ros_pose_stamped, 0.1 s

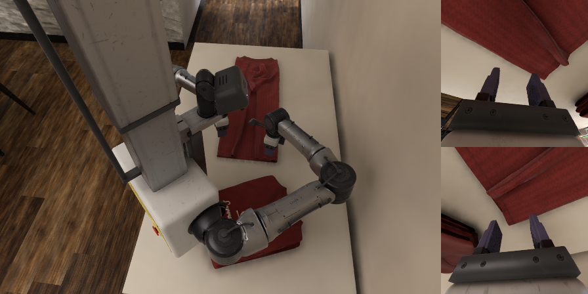R 472 25 873, 0 0 -100, 87 49 0, 54. L 357 229 879, 0 0 -100, -38 -92 0, 52. Base. Camera -108 -450 1905, 32 48 -82, 81 -59 -3
right_pose: {position: {x: 0.4717, y: 0.0245, z: 0.8731}, orientation: {x: -0.505, y: -0.863, z: 0.000, w: 0.001}}
right_gripper: {position: 0.0535}
left_pose: {position: {x: 0.3566, y: 0.2291, z: 0.8794}, orientation: {x: 0.981, y: -0.194, z: -0.001, w: 0.000}}
left_gripper: {position: 0.0523}
base: {forward: 0.0000, left: 0.0000, turn_left: 0.000}

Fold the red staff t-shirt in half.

right_pose: {position: {x: 0.4735, y: 0.0235, z: 0.8659}, orientation: {x: -0.470, y: -0.883, z: 0.000, w: 0.001}}
left_pose: {position: {x: 0.3469, y: 0.2099, z: 0.8703}, orientation: {x: 0.971, y: -0.241, z: -0.001, w: 0.000}}
